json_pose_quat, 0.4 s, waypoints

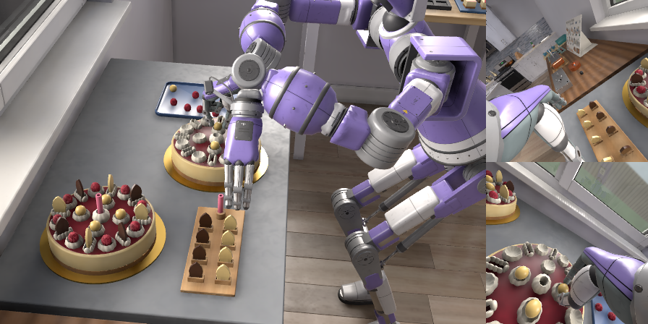R 567 64 886, 0 0 -100, 94 -34 0, 12, tips 15 26 125, 15 62 126, 7 44 70, -10 41 62. L 561 442 983, -1 0 -100, -18 -98 0, 96, tips 15 12 123, 21 -106 124, 4 -106 125, -13 -107 122. Base. Camera 678 1414 1756, -11 -80 -59, -99 10 4
{"right": {"position": [0.567, 0.064, 0.886], "rotation": [0.001, -0.820, -0.573, 0.000], "gripper": 0.012, "thumb": [0.015, 0.026, 0.125], "index": [0.015, 0.062, 0.126], "middle": [0.007, 0.044, 0.070], "ring": [-0.010, 0.041, 0.062]}, "left": {"position": [0.561, 0.442, 0.983], "rotation": [0.000, 0.996, -0.093, -0.003], "gripper": 0.096, "thumb": [0.015, 0.012, 0.123], "index": [0.021, -0.106, 0.124], "middle": [0.004, -0.106, 0.125], "ring": [-0.013, -0.107, 0.122]}, "base": [0.000, 0.000, 0.000]}

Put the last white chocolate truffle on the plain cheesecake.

{"right": {"position": [0.583, 0.017, 0.910], "rotation": [0.001, -0.856, -0.517, -0.001], "gripper": 0.027, "thumb": [0.015, 0.018, 0.124], "index": [0.015, 0.074, 0.125], "middle": [0.006, 0.044, 0.072], "ring": [-0.010, 0.040, 0.064]}}
